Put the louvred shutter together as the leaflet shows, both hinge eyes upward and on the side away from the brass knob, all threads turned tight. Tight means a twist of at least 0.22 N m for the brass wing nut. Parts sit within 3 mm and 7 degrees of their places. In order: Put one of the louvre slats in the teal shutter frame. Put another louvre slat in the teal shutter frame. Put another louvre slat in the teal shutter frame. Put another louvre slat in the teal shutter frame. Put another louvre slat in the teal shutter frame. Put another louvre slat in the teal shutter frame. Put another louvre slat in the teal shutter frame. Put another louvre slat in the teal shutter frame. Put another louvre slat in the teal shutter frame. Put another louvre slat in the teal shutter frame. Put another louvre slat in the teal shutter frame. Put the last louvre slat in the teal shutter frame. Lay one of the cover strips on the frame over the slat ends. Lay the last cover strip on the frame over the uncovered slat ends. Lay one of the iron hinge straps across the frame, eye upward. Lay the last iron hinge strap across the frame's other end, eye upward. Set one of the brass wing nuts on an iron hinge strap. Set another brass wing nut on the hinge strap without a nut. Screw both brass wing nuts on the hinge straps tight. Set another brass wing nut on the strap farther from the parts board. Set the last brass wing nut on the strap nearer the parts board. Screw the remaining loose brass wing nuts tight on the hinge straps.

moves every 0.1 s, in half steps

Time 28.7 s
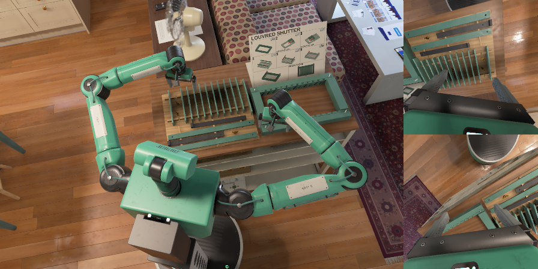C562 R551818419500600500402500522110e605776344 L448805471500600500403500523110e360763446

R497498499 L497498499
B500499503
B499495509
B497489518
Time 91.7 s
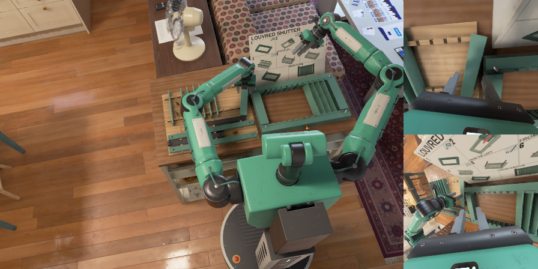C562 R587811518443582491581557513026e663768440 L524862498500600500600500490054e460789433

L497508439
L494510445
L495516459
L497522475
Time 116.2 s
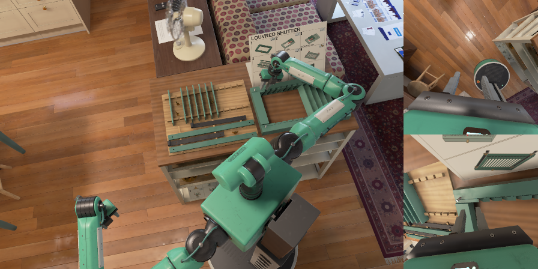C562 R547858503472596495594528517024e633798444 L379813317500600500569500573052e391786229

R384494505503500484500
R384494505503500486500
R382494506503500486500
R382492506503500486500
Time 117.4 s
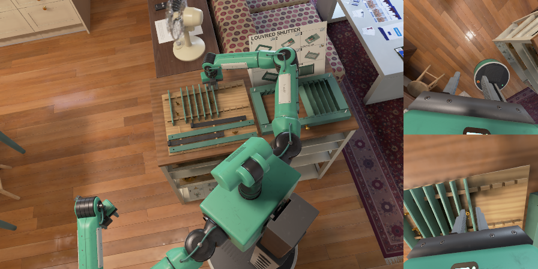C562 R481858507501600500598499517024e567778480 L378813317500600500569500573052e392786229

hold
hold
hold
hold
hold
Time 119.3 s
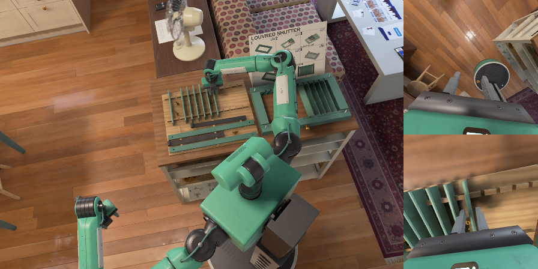C562 R481870507500600500599500517024e565782480 L378813317500600500569500573052e392786229

hold
R502498499500500500476
hold
hold
hold
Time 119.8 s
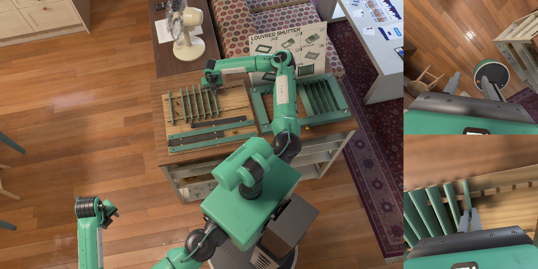C562 R481870507500600500599500517006e565782480 L378813317500600500569500573052e392786229

hold
hold
R502480499
R504458499e501478497
R509428496
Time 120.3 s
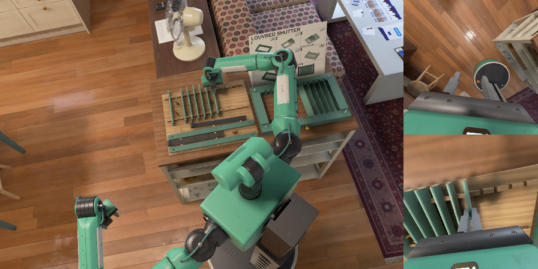C562 R481864507500600500599500517006e566780480 L378813317500600500569500573052e392786229

R520412497501500502500
R543420495500500506500
R570444493497500510500
R596472494496500512500
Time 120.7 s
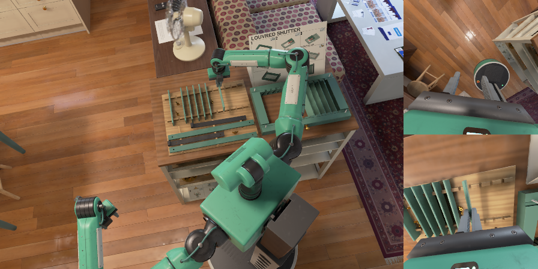C562 R492849506495600500598505517006e579777477 L378813317500600500569500573052e392787229

R613492494497500514500
R621504491497500514500
R622504489496500517500
R620504489496500517500
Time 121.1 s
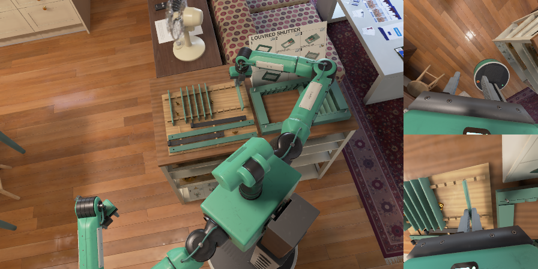C562 R517850504483599498597517517006e607785467 L379813317500600500569500573052e392787229

R620504489497500516500
R621504491497500514500
R621502491497500516500
R620504489497500516500e579552409
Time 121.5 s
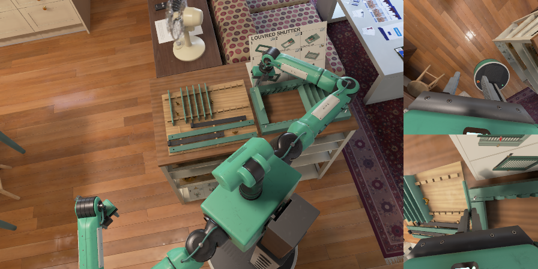C562 R543851503472596496594529516006e629796449 L379813317500600500569500573052e391787229

R620504489497500516500e566554409
R621504491497500514500e553550414
R621504491497500514500e543544420
R621502491497500516500e535542423
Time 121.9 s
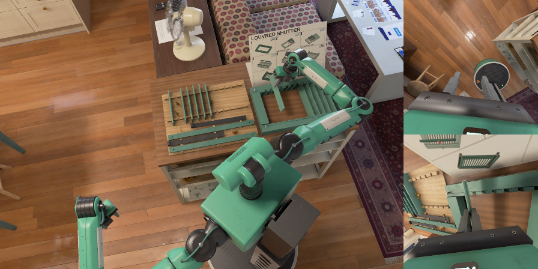C562 R569852501461592494591539515006e642807430 L379813317500600500569500573052e391786229

R620502489497500516500e529532429
R622502490497500516500e522528438
R621502491497500516500e515524449
R614504491497500514500e511518460
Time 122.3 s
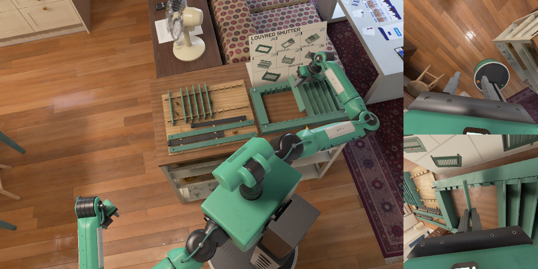C562 R595853499450586492585550514006e647814415 L379813317500600500569500573052e391786229

R603508491497500514500e506516470
R576522491498500511500
R546532491498500507500
R516532492499500503500
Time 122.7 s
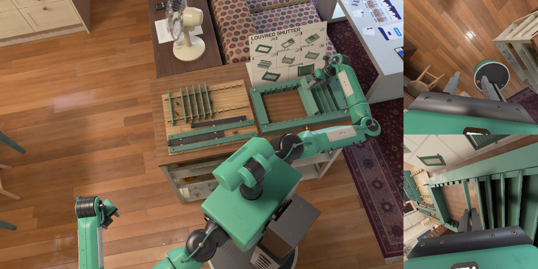C562 R609858498444582490581557513006e648817410 L379813317500600500569500573052e391786229

R498524494501500502500
R494512496
R497504497
hold
hold
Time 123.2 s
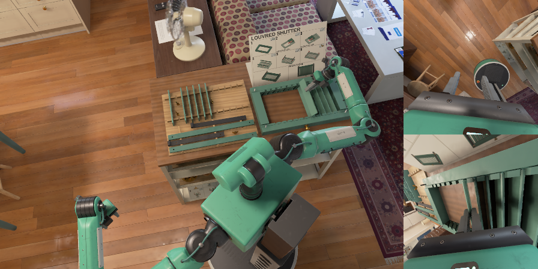C562 R608861497443582491581557514006e648818409 L379813317500600500569500573052e391786229

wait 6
R499498498
hold
hold
hold
R497502497499498498500
R492506496
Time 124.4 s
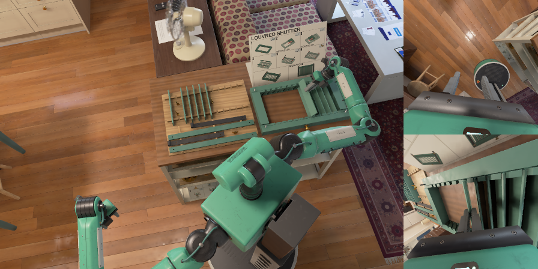C562 R607862497444582490581557514006e648818410 L379813317500600500569500573052e391786229

R490510495
R490510497
R492510496e497510499
R492512496e497510499
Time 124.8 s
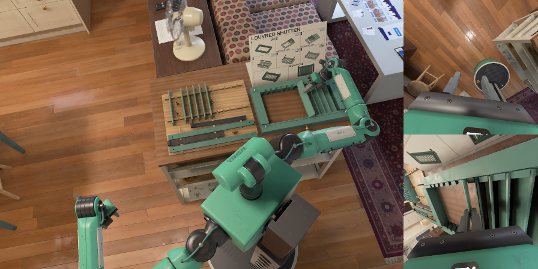C562 R605864497444582490581557514006e648818410 L379813317500600500569500573052e391786229

R487520494e497510499
R481526494e497508499
R479526495e497508499
R482522496e498506501
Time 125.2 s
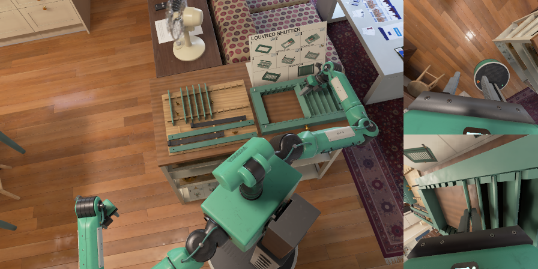C562 R602870496445583490581556514006e647820410 L379813317500600500569500573052e391786229

R490512497500500500500e498504501
R497502497
hold
hold
hold
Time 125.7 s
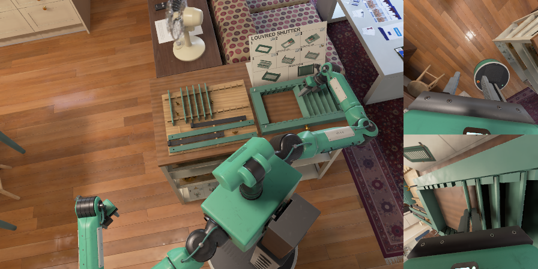C562 R601871496445583490581556514006e647821410 L379813317500600500569500573052e391786229

R499498498500500500510
R499498498500500500506
hold
R501498497
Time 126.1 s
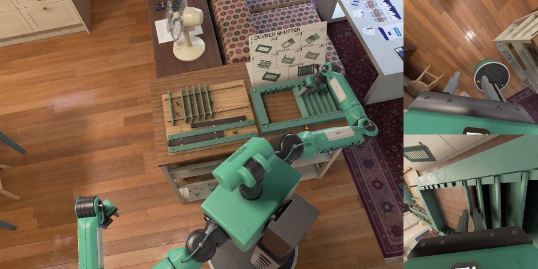C562 R601871496445583490582556514012e647821410 L378813317500600500569500573052e391786229

R508490499
R517476500
R522460502500500500512
R523448504501500497500e503488503
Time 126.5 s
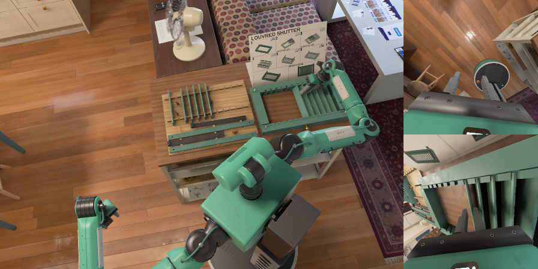C562 R604865497445583490582556514024e648819410 L379813317500600500569500573052e391786229

R502450506500500496500
R463466505502500493500
R427480504502500489500
R399490504501500487500e492486535
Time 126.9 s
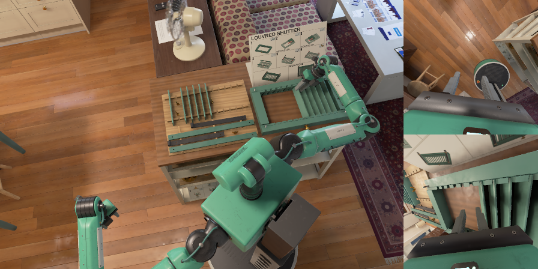C562 R594859498451587491585550515024e648816413 L379813317500600500569500573052e391786229

R384494505501500487500e486484548
R380494504503500486500e481478558
R382494504503500484500e476470567
R384496503503500484500e469464576
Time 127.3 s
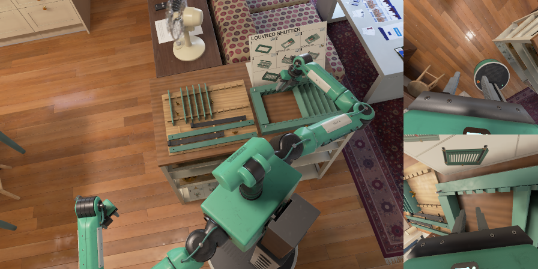C562 R569858500461592492590540515024e644811425 L378813317500600500569500573052e391786229

R382496506503500486500e462454582
R380496504503500486500e452454588
R382494504503500486500
R382492506503500486500
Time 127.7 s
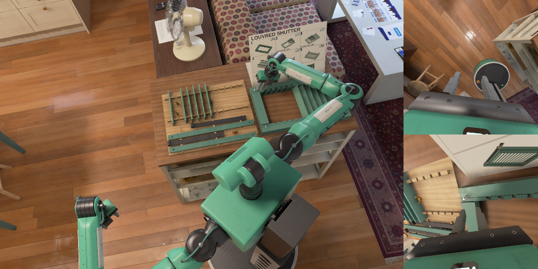C562 R543858501471595494594530516024e633801444 L378813317500600500569500573052e391786229

R384494505503500484500
R382494506503500484500
R382494506503500486500
R382492506503500486500e383438576
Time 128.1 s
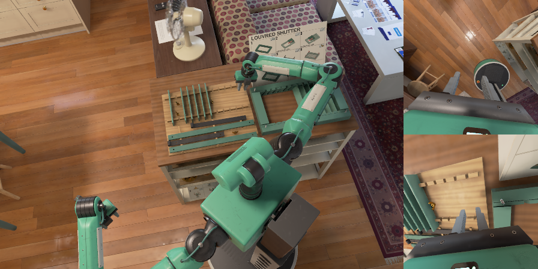C562 R517857503482598496597518517024e613788463 L378813317500600500569500573052e391786229

R382492506503500486500
R381490508503500486500
R382494504503500486500
R382494506505500485500
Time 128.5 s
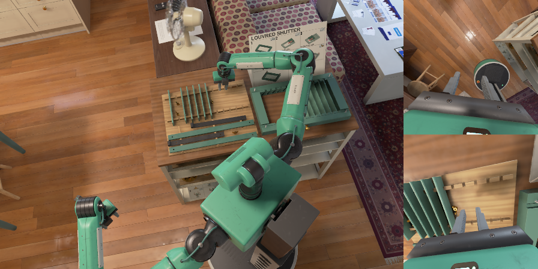C562 R491856504493600498598507517024e585777476 L378813317500600500569500573052e391787229

R391496505503500486500
R405502503502500489500
R430510503502500493500
R462516501503500497500
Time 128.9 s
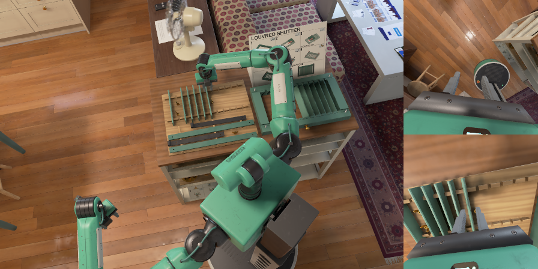C562 R473858505501600499598499517024e560774479 L378813317500600500569500573052e392787229

R485512501502500499500
R498506501
hold
hold
hold
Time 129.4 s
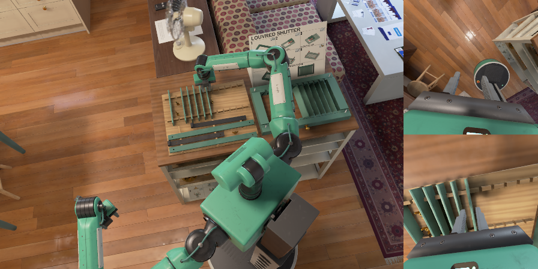C562 R472859505501600500598499517024e557775480 L378813317500600500569500573052e392787229

hold
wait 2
R504498500
hold
hold
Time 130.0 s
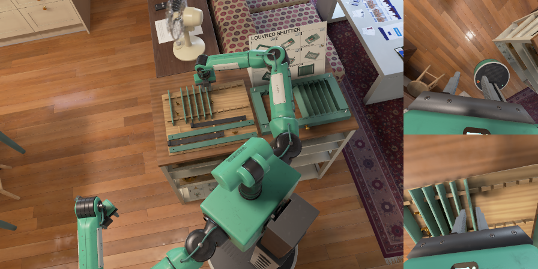C562 R472859505501600500598499517024e557775480 L378813317500600500569500573052e392787229

hold
R502512499
R502526499
R502536499e490512502
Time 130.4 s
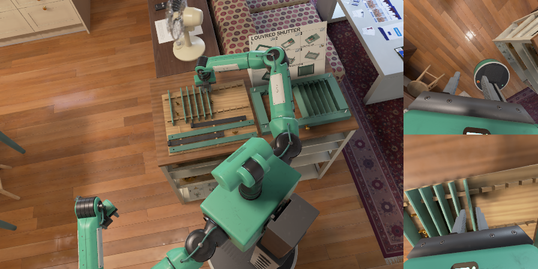C562 R472863505501600500598499517024e556776480 L378813317500600500569500573052e392787229

R502538499501500502500e488512502
R501534497
R501524497
R502512499
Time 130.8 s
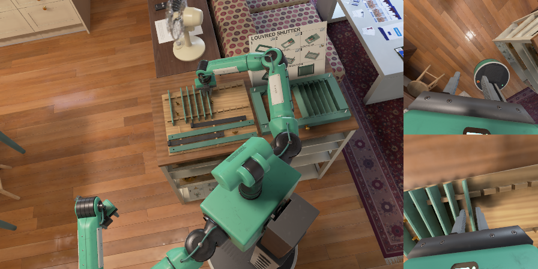C562 R472870505501600500598499517024e555778480 L378813317500600500569500573052e392786229

hold
hold
R501496497500500500476
hold
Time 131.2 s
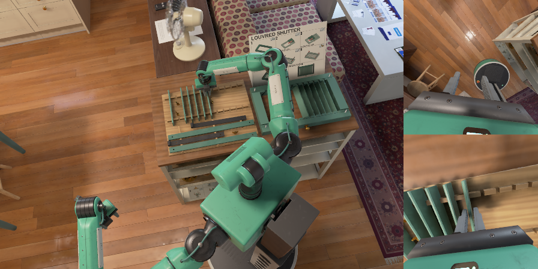C562 R472870505501600500598499517007e555779480 L378813317500600500569500573052e392786229

hold
hold
hold
hold
R502480499
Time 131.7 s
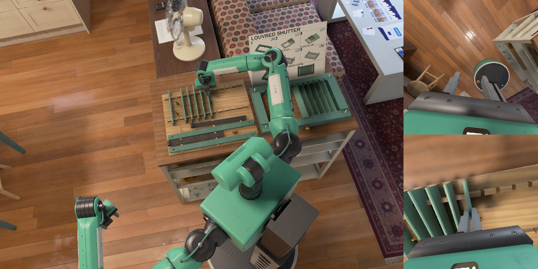C562 R472869505501600500598499517006e555778480 L378813317500600500569500573052e392786229

R504458499
R510428498501500502500
R521412499
R545420496498500505500
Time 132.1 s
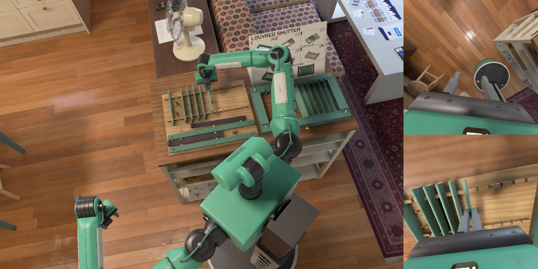C562 R475854505499600501598501517006e560774479 L378813317500600500569500573052e392786229

R572444492497500510500e588486489
R598474493496500512500
R615492493497500514500
R622504490497500516500
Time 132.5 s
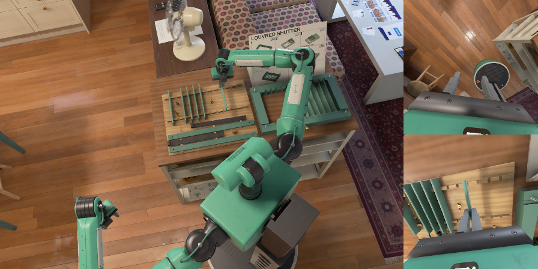C562 R496849504490599499598511517006e585775475 L378813317500600500569500573052e392786229

R622504490497500516500
R621504491497500514500
R620504489495500515500
R622504490497498516500
